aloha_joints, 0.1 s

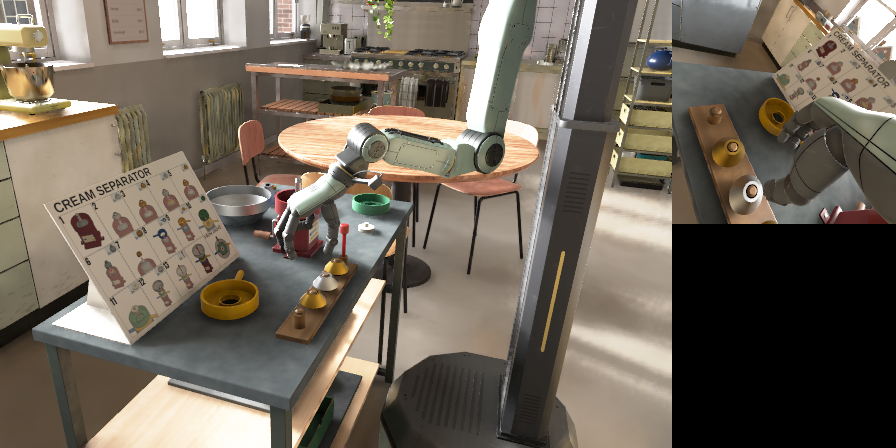R joints -49 -1 106 -11 -69 16, 421 365 115, 2 1 -100, 84 55 2, 63, tips 20 15 149, 31 97 150, 8 97 150, -14 48 79. Torso joints 721. Base. Camera 64 1337 599, 27 -88 -38, -95 -30 3
[-0.854, -0.015, 1.855, -0.186, -1.197, 0.282, 0.54, 0.020, 0.015, 0.149, 0.031, 0.097, 0.150, 0.008, 0.097, 0.150, -0.014, 0.048, 0.079, 0.721, 0.000, 0.000, 0.000]

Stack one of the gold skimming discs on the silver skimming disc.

[-0.948, 0.028, 1.753, -0.233, -1.164, 0.386, 0.54, 0.020, 0.016, 0.149, 0.031, 0.097, 0.150, 0.008, 0.097, 0.150, -0.014, 0.048, 0.079, 0.721, 0.000, 0.000, 0.000]
